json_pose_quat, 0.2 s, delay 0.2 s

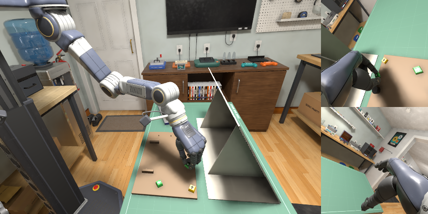R 485 -238 249, 64 -4 -77, 76 -6 64, 96, tips 15 -12 123, 21 106 124, 4 106 125, -13 107 122, -28 104 102. L 636 111 53, 0 0 -100, -90 44 0, 2, tips 15 -34 125, 16 -59 126, 6 -44 67, -10 -41 58, -21 -40 53. Base. Camera 734 -234 471, -40 77 -49, 90 43 -7
{"right": {"position": [0.485, -0.238, 0.249], "rotation": [0.250, 0.688, 0.640, 0.233], "gripper": 0.096, "thumb": [0.015, -0.012, 0.123], "index": [0.021, 0.106, 0.124], "middle": [0.004, 0.106, 0.125], "ring": [-0.013, 0.107, 0.122], "little": [-0.028, 0.104, 0.102]}, "left": {"position": [0.636, 0.111, 0.053], "rotation": [0.002, -0.527, 0.850, 0.001], "gripper": 0.002, "thumb": [0.015, -0.034, 0.125], "index": [0.016, -0.059, 0.126], "middle": [0.006, -0.044, 0.067], "ring": [-0.010, -0.041, 0.058], "little": [-0.021, -0.040, 0.053]}, "base": [0.000, 0.000, 0.000]}

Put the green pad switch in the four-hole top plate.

{"right": {"position": [0.484, -0.237, 0.250]}, "left": {"position": [0.572, 0.204, 0.058], "rotation": [0.003, -0.658, 0.753, -0.001], "gripper": 0.000, "thumb": [0.016, -0.043, 0.122], "index": [0.017, -0.050, 0.124], "middle": [0.006, -0.044, 0.065], "ring": [-0.010, -0.042, 0.058], "little": [-0.021, -0.041, 0.052]}}
